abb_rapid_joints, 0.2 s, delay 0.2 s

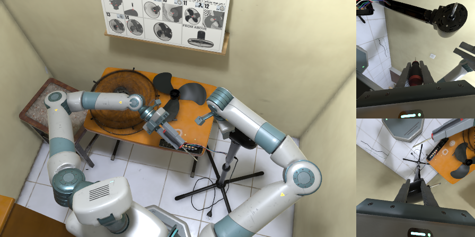R joints 114 30 -91 107 -73 100 -60, 550 -135 1078, 8 -11 -99, 68 73 -3, 38. L joints 66 51 -76 119 -48 42 -122, 462 20 951, -21 -92 -32, 44 -38 81, 30. Torso joints 627. Base. Camera 29 -257 2259, 37 23 -90, 48 -88 -3
T_ROB_R: MoveAbsJ [113.9,30.2,-91.0,107.3,-73.1,99.7,-60.0], vmax, fine, tool0;
T_ROB_R: g_MoveTo 37.7;
T_ROB_L: MoveAbsJ [66.4,50.9,-76.4,118.7,-47.7,42.1,-122.4], vmax, fine, tool0;
T_ROB_L: g_MoveTo 29.5;
Set_torso [626.6];
Set_base [0.0,0.0,0.0];

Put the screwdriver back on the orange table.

T_ROB_R: MoveAbsJ [112.3,22.8,-86.9,120.2,-75.5,98.7,-95.0], vmax, fine, tool0;
T_ROB_R: g_MoveTo 22.7;
T_ROB_L: MoveAbsJ [67.5,53.6,-78.1,124.8,-50.6,38.0,-119.1], vmax, fine, tool0;
T_ROB_L: g_MoveTo 0.2;
